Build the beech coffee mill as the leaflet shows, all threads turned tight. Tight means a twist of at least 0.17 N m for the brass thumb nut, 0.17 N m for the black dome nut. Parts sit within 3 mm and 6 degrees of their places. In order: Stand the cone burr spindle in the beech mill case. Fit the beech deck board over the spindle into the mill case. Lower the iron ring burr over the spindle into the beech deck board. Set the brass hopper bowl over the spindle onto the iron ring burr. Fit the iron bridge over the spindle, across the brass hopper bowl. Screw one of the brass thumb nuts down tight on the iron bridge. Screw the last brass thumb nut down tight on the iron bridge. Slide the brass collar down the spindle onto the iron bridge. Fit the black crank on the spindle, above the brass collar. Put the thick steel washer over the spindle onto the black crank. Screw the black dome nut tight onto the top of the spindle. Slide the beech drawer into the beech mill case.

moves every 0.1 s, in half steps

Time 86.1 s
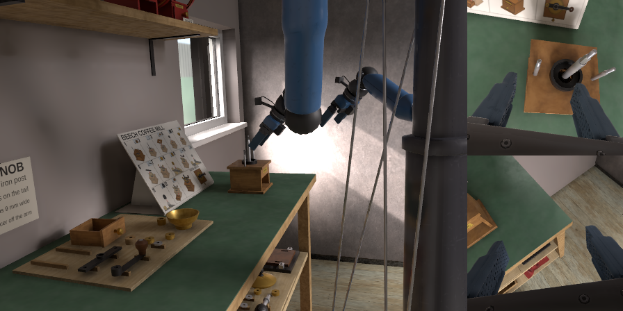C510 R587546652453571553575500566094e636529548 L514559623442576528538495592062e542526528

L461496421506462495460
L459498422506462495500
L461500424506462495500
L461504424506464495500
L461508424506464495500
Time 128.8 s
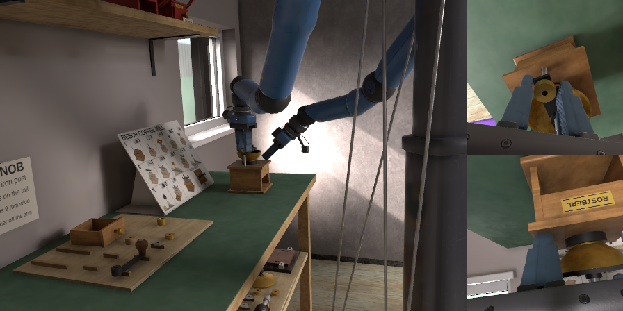C510 R524576649432569524467500406000e608510573 L504564626500600501429499570031e525513549

L500500500500392500500
L500500500499392498500
L500500500502392499500
L498500501502392499500
L501500502502394499500
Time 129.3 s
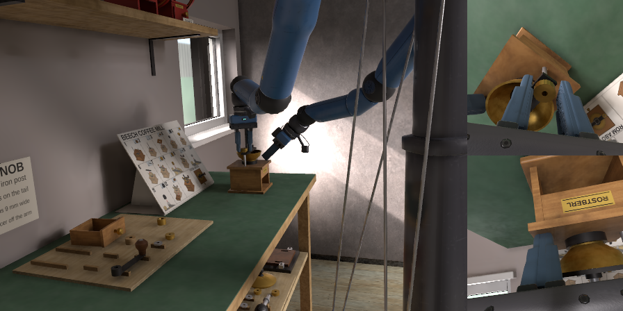C510 R524576649432569524467500406000e608510573 L504564626500600501403500474031e525513549

L500500500500394500500
L500500500499392498500
L498500501502392499500
L498500501502392499500
L500500500502392499500
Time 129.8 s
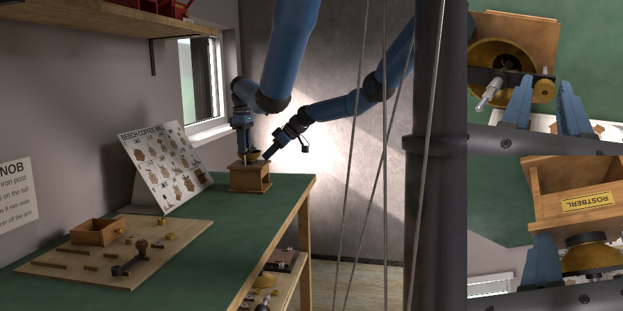C510 R524576649432569524467500406000e608510573 L504564626500600501472501404031e525513549

L500500500500392500500
L500500500500392500500
L500500500502394499500
L500500500502392499500
L500500500500392500500
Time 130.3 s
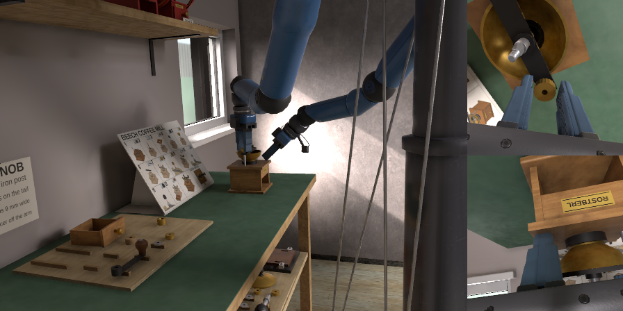C510 R524576649432569524467500406000e608510573 L504564626499600501567501426031e525513549

L498500501500392500500
L500500503502392499500
L500500500502418499500
L500500500500462500500
L500502500500490500500
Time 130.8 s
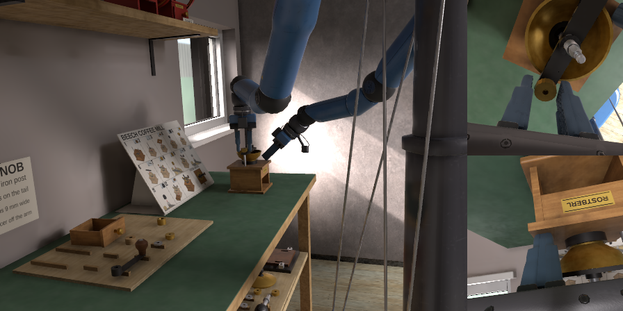C510 R524576649432569524467500406000e608510573 L504564626499600500600501496031e525513549

hold
L500500500500500500469
hold
hold
hold
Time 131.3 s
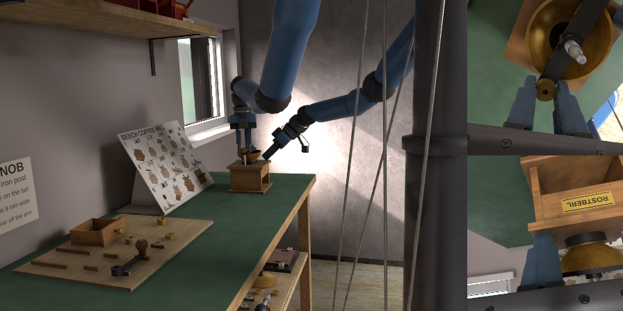C510 R524576649432569524467500406000e608510573 L504564626499600501600501496024e525513549

hold
hold
L498500501500526500500
L498500501500568500500
L498500501498598501500
L498500501498606501500
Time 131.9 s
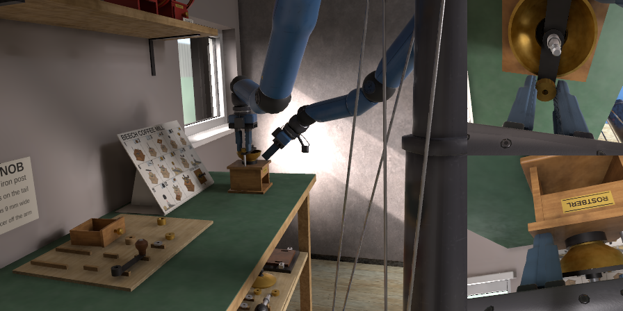C510 R524576649432569524467500406000e608510573 L504564626500600501589501454024e525513549

L500500500498608501500
L500500500498608501500
L500500500498608501500
L500500500500608500500
L500500500500608500500
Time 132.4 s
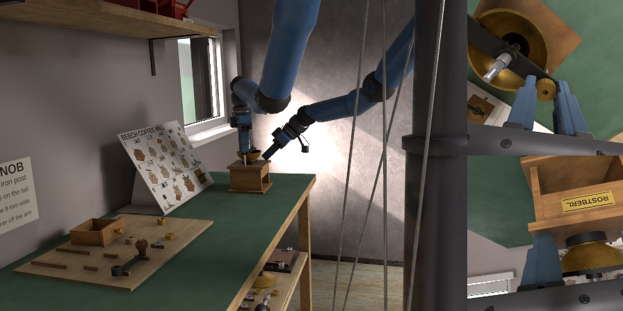C510 R524576649432569524467500406000e608510573 L504564626500600501506501400024e525513549

L500500500498608501500
L500500500498608501500
L500500500498608501500
L500500500498608501500
L502500499498608501500
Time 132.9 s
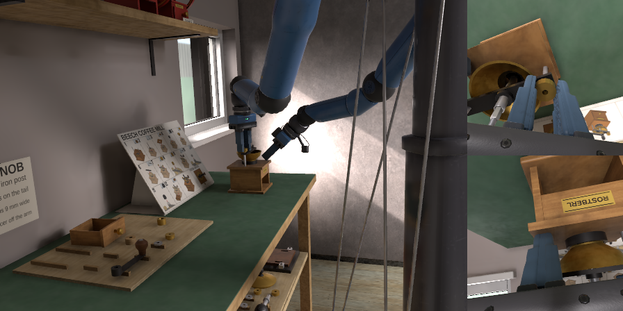C510 R524576649432569524467500406000e608510573 L504564627500600501418501443024e525513549

L502500499498608501500
L499500498498608501500
L499500498500608503500
L499500498500606503500
L499500498500608503500
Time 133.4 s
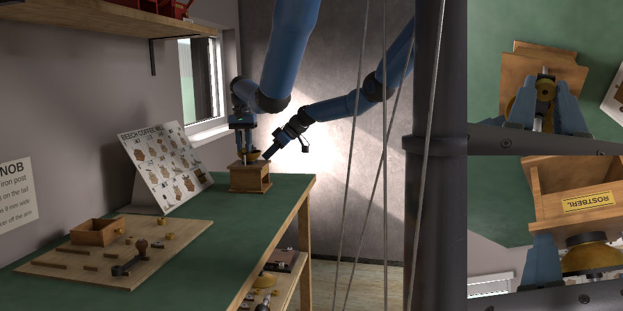C510 R524576649432569524467500406000e608510573 L505564627501600501409500541024e525513549

L499500498500608503500
L499500498500608503500
L499500498500608503500
L499500498500608503500
L497500500500606503500
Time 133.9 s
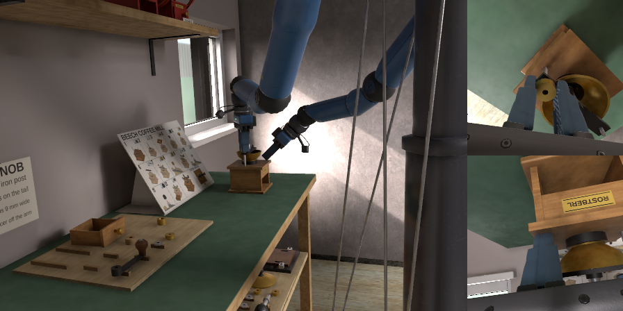C510 R524576649432569524467500406000e608510573 L505564626500600501489500599024e525513549

L497500500498606501500
L497500500498608501500
L497500500500608503500
L497500500500608503500
L498500501498584501500
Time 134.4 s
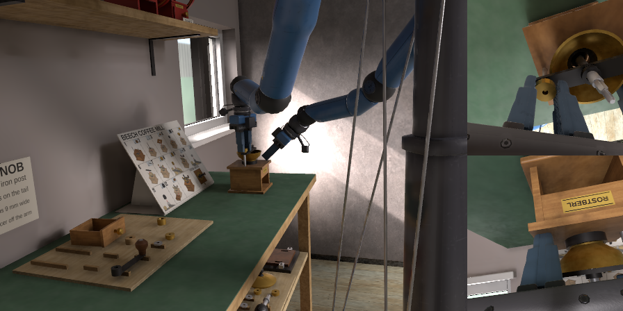C510 R524576649432569524467500406000e608510573 L505564626500600501579500561024e525513549

L498500501498540501500
hold
hold
L498500501500500500510
L498500501500500500507
hold
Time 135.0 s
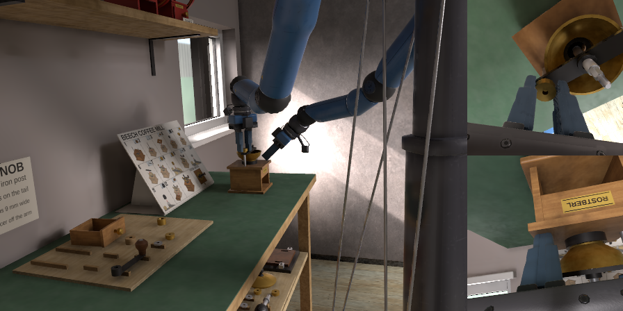C510 R524576649432569524467500406000e608510573 L505564626500600500589500546028e525512549

hold
L500502500500492500500
L500500500500454500500
L500500500500414500500
L500500500500396500500
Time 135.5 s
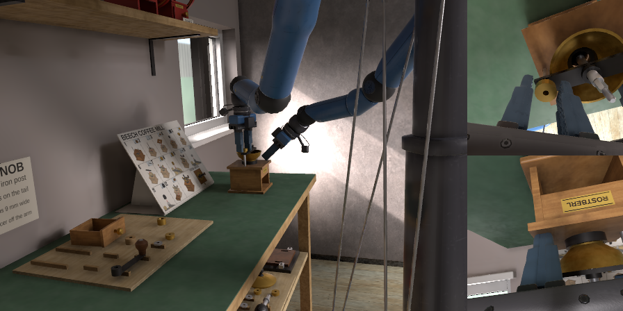C510 R524576649432569524467500406000e608510573 L504564626500600500568500573031e525513549

L500500500500392500500
L500500500500392500500
L500500500502394499500
L501500502502392499500
L498502501500392500500
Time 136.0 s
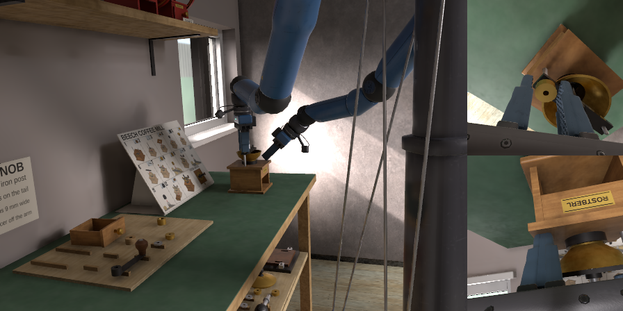C510 R524576649432569524467500406000e608510573 L504564626500600501472499596031e525513549

L498502501500392500500
L500500500502392499500
L500500500502392499500
L500500500499392498500
L500500503499394498500
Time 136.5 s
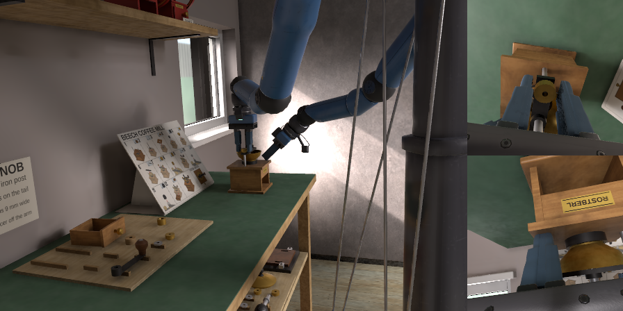C510 R524576649432569524467500406000e608510573 L504564626500600500403500526031e525513549

L500500503502392499500
L500500500502392499500
L500500500500392500500
L500500500500392500500
L500500500502394499500
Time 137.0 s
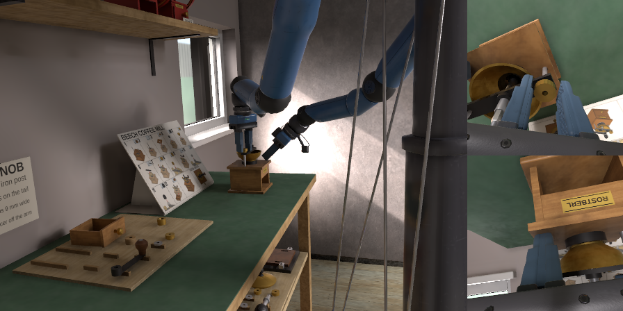C510 R524576649432569524467500406000e608510573 L505564626499600501428500430031e525513549

L498500501502392499500
L498500501500392500500
L500500500500392500500
L500500500502392499500
L500500500502392499500
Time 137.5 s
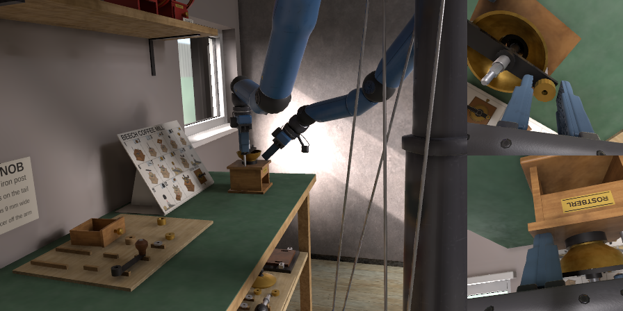C510 R524576649432569524467500406000e608510573 L504564626499600501523501403031e525513549

L500500500500394500500
L500500500500392500500
L498500501502392499500
L498500501502392499500
L500502500500400500500
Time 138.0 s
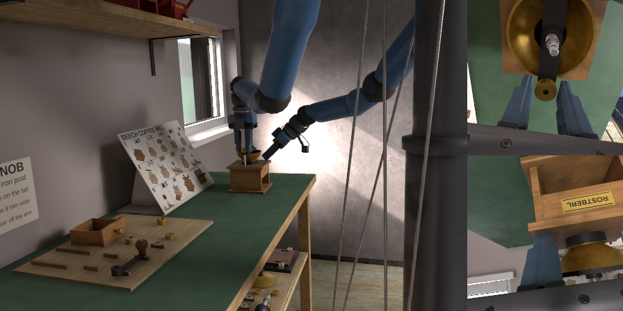C510 R524576649432569524467500406000e608510573 L504564626500600501595501469031e525513549

L501500502500438500500
L501500502
hold
L500500500500500500469
hold
hold
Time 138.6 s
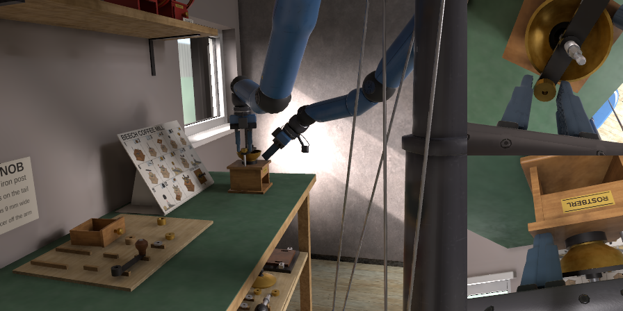C510 R524576649432569524467500406000e608510573 L505564626499600500600501496031e525513549

hold
hold
hold
L498500501500508500500
L498500501500546500500
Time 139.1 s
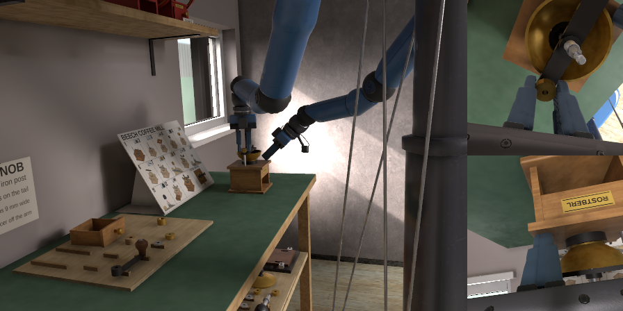C510 R524576649432569524467500406000e608510573 L504564626499600500600501494024e525513549

L498500501500586500500
L500500500498604501500
L500500500498608501500
L500500500498608501500
L500500500498608501500
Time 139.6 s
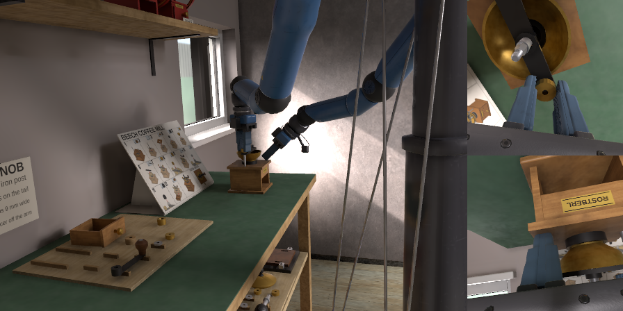C510 R524576649432569524467500406000e608510573 L504564626500600501554501416024e525513549

L500500500498608501500
L500502500498608501500
L500500500498608501500
L500500500498608501500
L500500500498608501500
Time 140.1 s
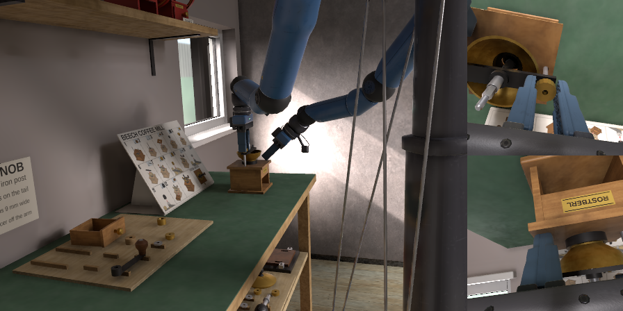C510 R524576649432569524467500406000e608510573 L504564626499600501456501410024e525513549

L500500500498608501500
L500502500498608501500
L500502500498608501500
L500500500498608501500
L499500498498608501500
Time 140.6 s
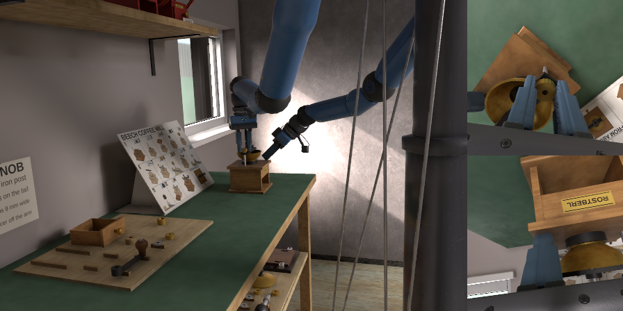C510 R524576649432569524467500406000e608510573 L504564627501600501400501491024e525513549

L499500498498608501500
L499500498498606504500
L499500498500606503500
L499500498500608503500
L499500498500608503500
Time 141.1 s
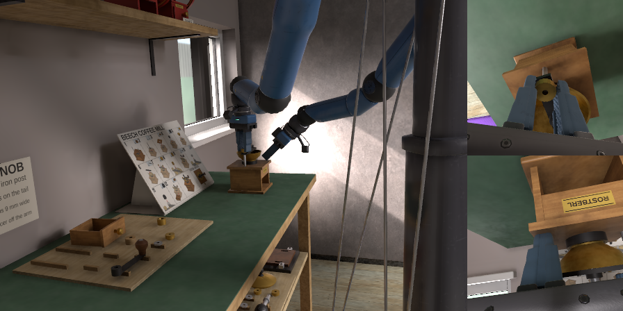C510 R524576649432569524467500406000e608510573 L505564626500600501441500581024e525513549

L499500498498608501500
L499500498498608501500
L499500498498608501500
L497500500498608501500
L497500500498608501500
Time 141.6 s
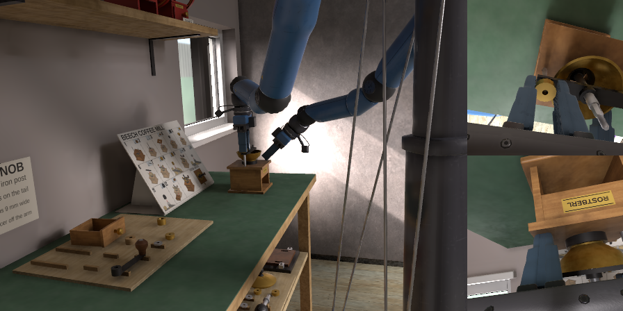C510 R524576649432569524467500406000e608510573 L505564626500600500539500592024e525512549

L498500501500608503500
L498500501500600503500
L498500501498562501500
hold
L498500501500504500500
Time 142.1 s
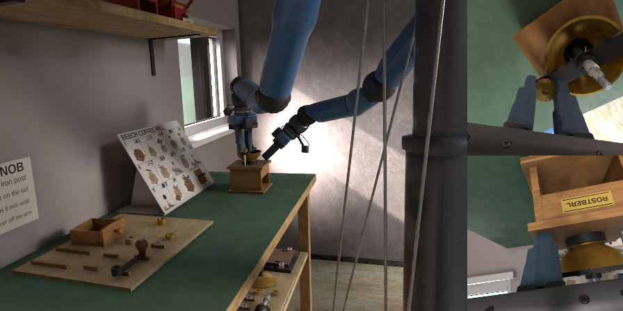C510 R524576649432569524467500406000e608510573 L505564626500600500588500547024e525512549

hold
hold
L498500501500498500510
L498500501500498500507
hold
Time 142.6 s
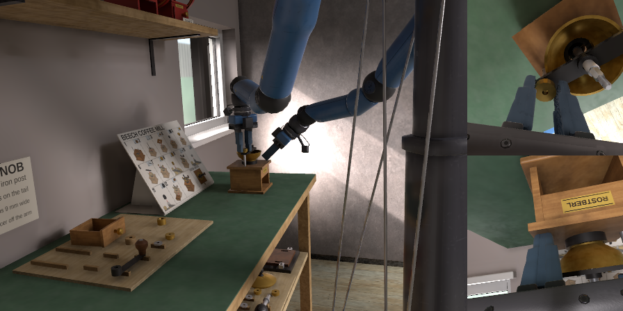C510 R524576649432569524467500406000e608510573 L504564626500600500588500547032e525512549

hold
L500502500500494500500
L500502500500456500500
L500500500500414500500
L500500500500396500500
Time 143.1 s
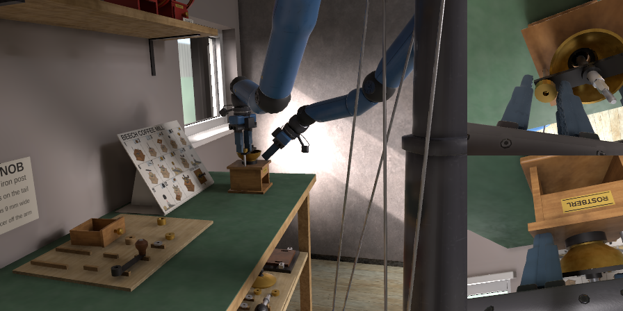C510 R524576649432569524467500406000e608510573 L504565626500600500568500573031e525512549

L500500500500392500500
L500500500502392499500
L501500502502392499500
L500500500500392500500
L500500500500392500500
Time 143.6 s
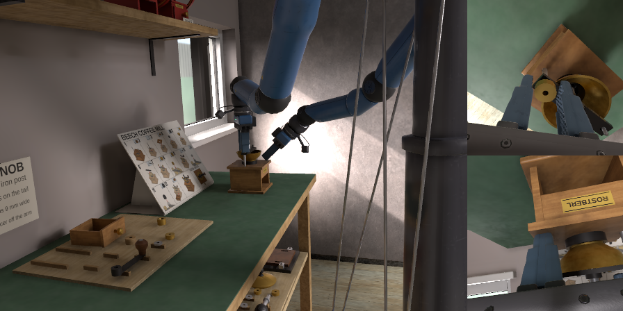C510 R524576649432569524467500406000e608510573 L504564626500600500472499596031e525513549

L500500500502392499500
L498500501502392499500
L498500501499392498500
L501500502499392498500
L501500502502392499500
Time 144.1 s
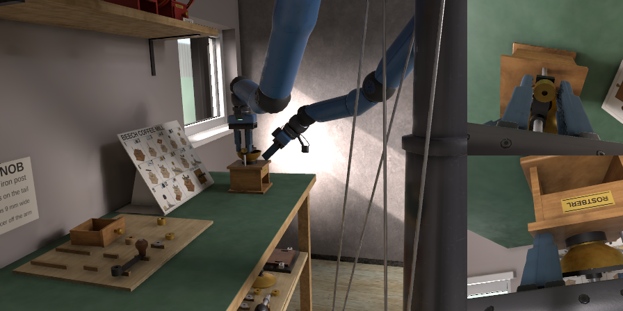C510 R524576649432569524467500406000e608510573 L504564626500600500403500525031e525512549

L500500500502394499500
L500502500500392500500
L498502501500392500500
L498500501502392499500
L498500501502392499500
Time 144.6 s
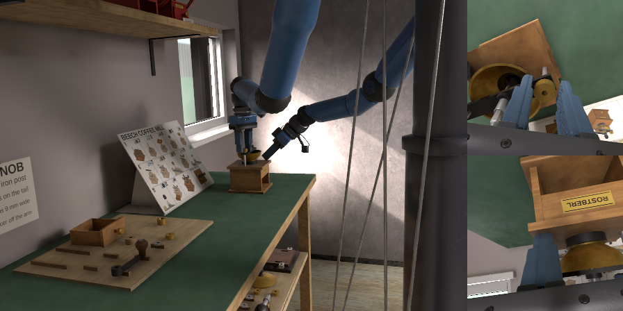C510 R524576649432569524467500406000e608510573 L504564626500600501428500430031e525513549

L500500500500392500500
L500500500500394500500
L500500500502394499500
L500500500502392499500
L500500500502392499500
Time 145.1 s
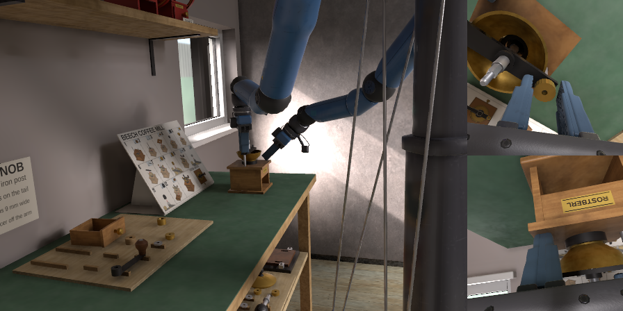C510 R524576649432569524467500406000e608510573 L504564626499600501522501402031e525513549

L500500500500392500500
L498500501500392500500
L500500503502392499500
L500500500502392499500
L500500500500400500500
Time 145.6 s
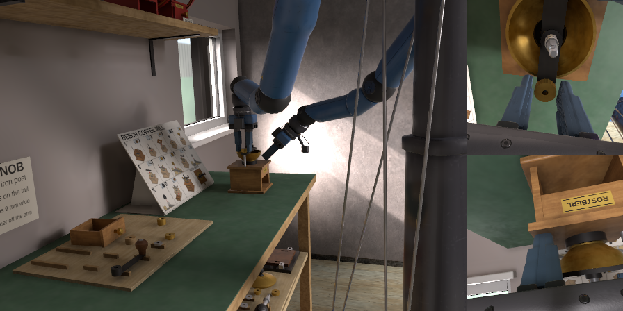C510 R524576649432569524467500406000e608510573 L504564626499600501595501469031e525513549

L500500500500438500500
hold
L500500500500496500500
L498500501500500500469
hold
hold
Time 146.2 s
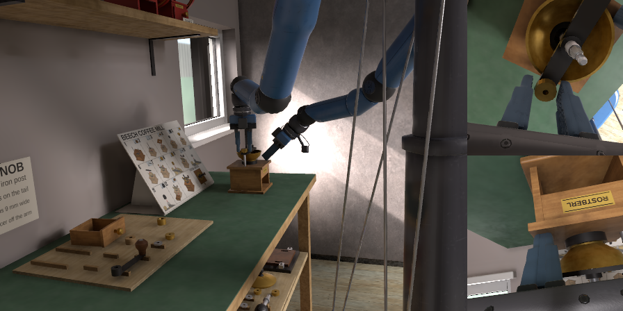C510 R524576649432569524467500406000e608510573 L504564626499600500600501496031e525513549

hold
hold
hold
L500500500500508500500
L500500500500546500500
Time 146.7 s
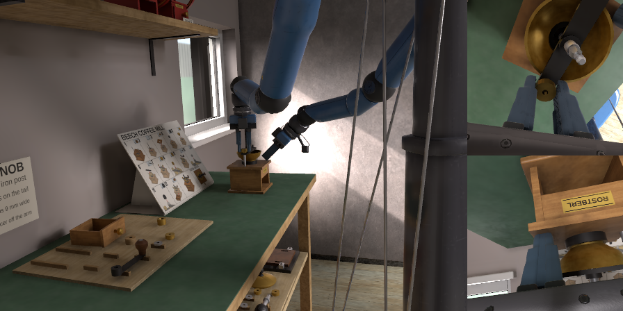C510 R524576649432569524467500406000e608510573 L504564626500600500600501493024e525513549

L500500500500586500500
L500500500498604501500
L500500500498606501500
L500500500498608501500
L500500500498608501500
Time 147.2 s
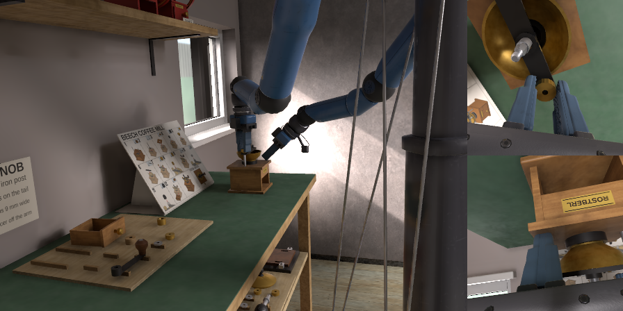C510 R524576649432569524467500406000e608510573 L504564626500600501554501416024e525513549

L500502500498608501500
L500502500500608500500
L500500500500608500500
L500500500498608501500
L500500500498608501500
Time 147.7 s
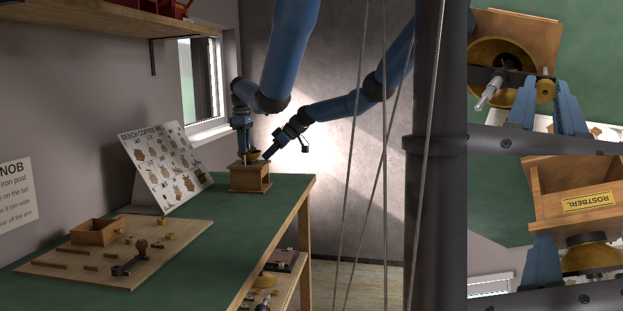C510 R524576649432569524467500406000e608510573 L504564626500600501456501410024e525513549

L500502500498608501500
L500502500498608501500
L500502500498608501500
L500500500498606501500
L500500500500606503500
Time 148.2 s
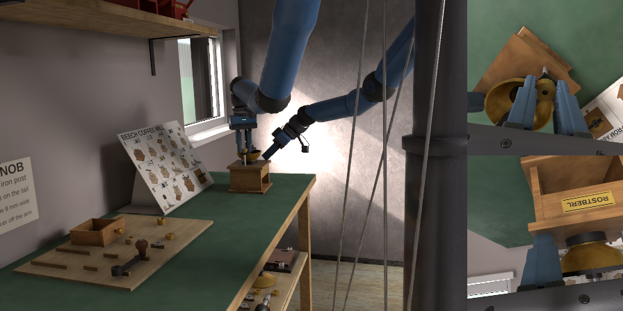C510 R524576649432569524467500406000e608510573 L504565627501600501400501491024e525513549

L499500498500608503500
L499500498500608503500
L499500498500608503500
L499500498500608503500
L499500498500608503500
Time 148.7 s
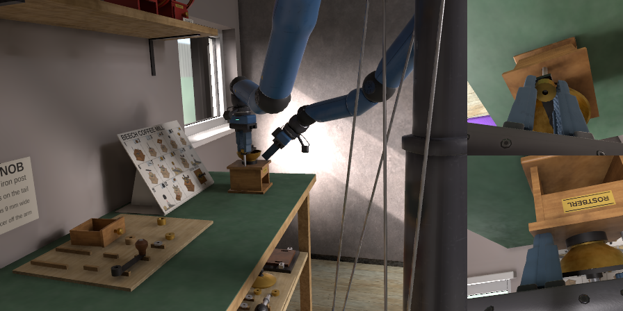C510 R524576649432569524467500406000e608510573 L505565626501600501441500581024e525513549

L500500500500608503500
L500500500500608503500
L499500498498608501500
L497500500498608501500
L497500500498608501500
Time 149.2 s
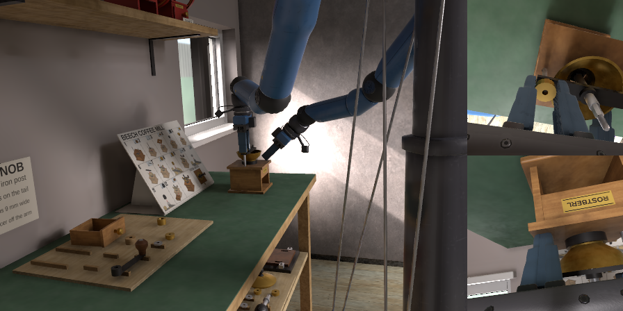C510 R524576649432569524467500406000e608510573 L505565626500600501539499592024e525513549

L498500501498608501500
L498500501498600501500
R500506497 L498500501500562503500
L498500501500522503500
hold
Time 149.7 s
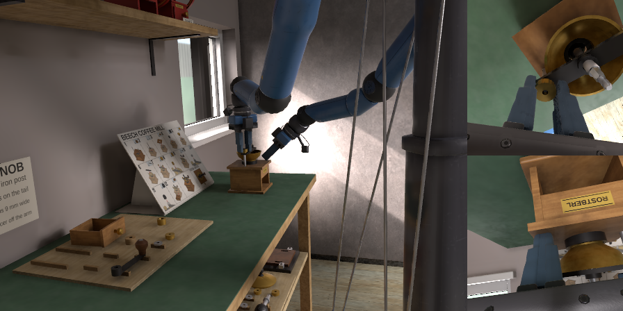C510 R524576649432569524467500406000e608511573 L505565626500600500588500547024e525513549

L498500501500500500500
hold
hold
L498500501500500500510
L498500501500500500507
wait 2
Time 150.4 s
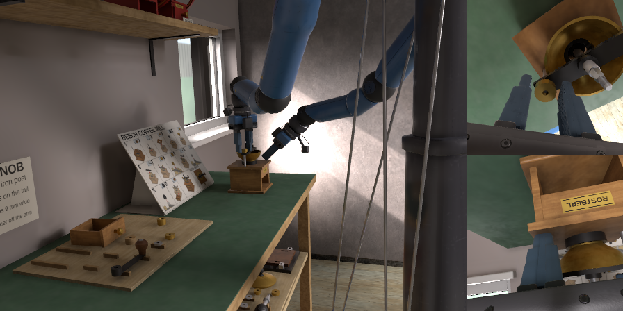C510 R524576649432569524467500406000e608511573 L504565626500600501589500546031e525512549

L500502500500492500500
L502502499500454500500
L502500499500414500500
L500500500500396500500
L498500501500394500500
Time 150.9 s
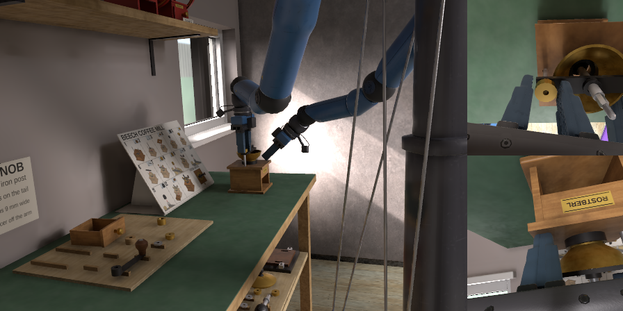C510 R524576649432569524467500406000e608511573 L504565626499600500542500591031e525513549

L498500501502392499500
L500500500502392499500
L500500500500392500500
L501500502500392500500
L501500502502392499500
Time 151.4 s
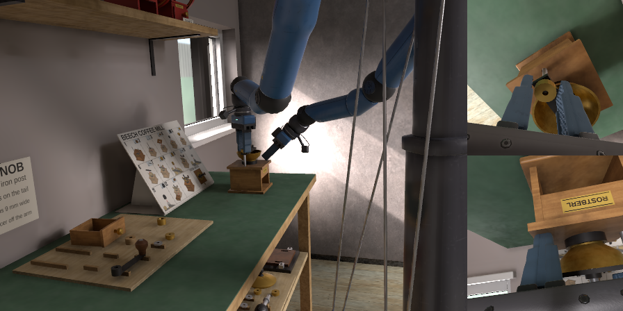C510 R524576649432569524467500406000e608511573 L505565626499600501444499583031e525513549

L500500500502392499500
L498500501502392499500
L498502501500392497500
L500502500499394498500
L500500500500394500500
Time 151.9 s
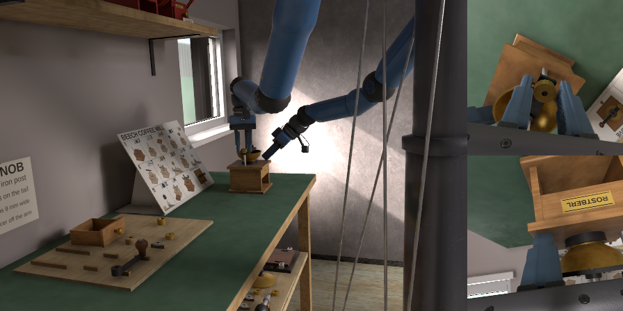C510 R524576649432569524467500406000e608511573 L504565626500600500400500496031e525513549

L501500502502392499500
L500500500502392499500
L498500501500392500500
L498500501500392500500
L500500500502392499500
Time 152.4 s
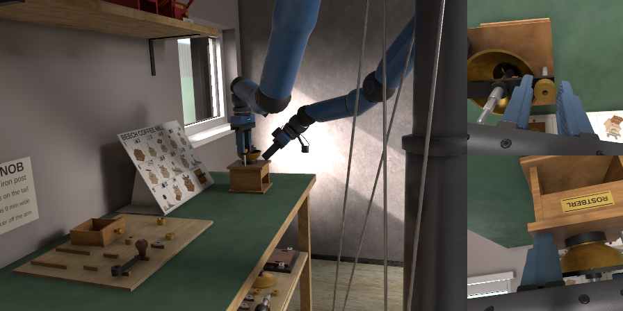C510 R524576649432569524467500406000e608511573 L504565626499600501453500412031e525513549

L500500500502392499500
L500500500502392499500
L500500500500392500500
L500500500500392500500
L500500503502394499500
